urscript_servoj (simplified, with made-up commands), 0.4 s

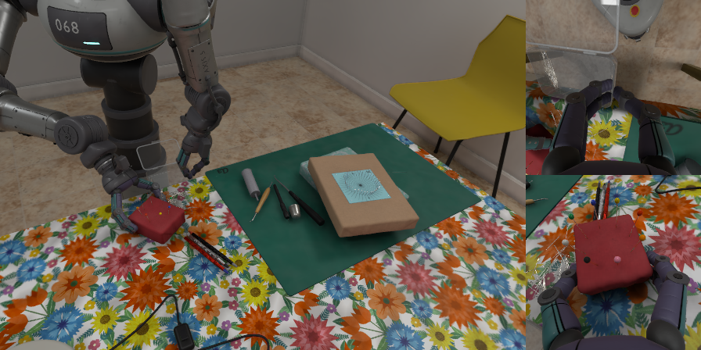R joints 58 -3 93 79 33 37 -60, 340 193 17, 37 73 -57, 90 -44 1, 59, tips 0 -36 96, 8 35 98, -8 34 97. L joints 127 8 -19 140 -65 25 -7, 197 221 0, 5 -21 -98, -61 77 -19, 0, tips 0 4 96, 8 -4 96, -8 -4 97. Torso joints 231. Camera 732 415 471, -76 -7 -64, -15 99 7
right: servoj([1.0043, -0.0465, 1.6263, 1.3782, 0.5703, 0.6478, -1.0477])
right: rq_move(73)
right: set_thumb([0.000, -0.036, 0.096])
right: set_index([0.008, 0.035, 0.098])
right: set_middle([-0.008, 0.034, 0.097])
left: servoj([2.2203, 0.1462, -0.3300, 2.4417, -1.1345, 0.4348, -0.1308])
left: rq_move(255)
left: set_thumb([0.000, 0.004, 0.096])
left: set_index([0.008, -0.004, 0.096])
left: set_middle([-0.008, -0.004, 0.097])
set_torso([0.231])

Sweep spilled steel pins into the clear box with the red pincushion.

right: servoj([0.8746, -0.0331, 1.6799, 1.5459, 0.2569, 0.8846, -0.8074])
right: rq_move(119)
right: set_thumb([0.000, -0.031, 0.096])
right: set_middle([-0.008, 0.027, 0.097])
left: servoj([2.2114, 0.1236, -0.3401, 2.4610, -1.0910, 0.4703, -0.1603])
left: set_thumb([0.000, -0.011, 0.087])
left: set_index([0.008, 0.009, 0.089])
left: set_middle([-0.008, 0.009, 0.089])
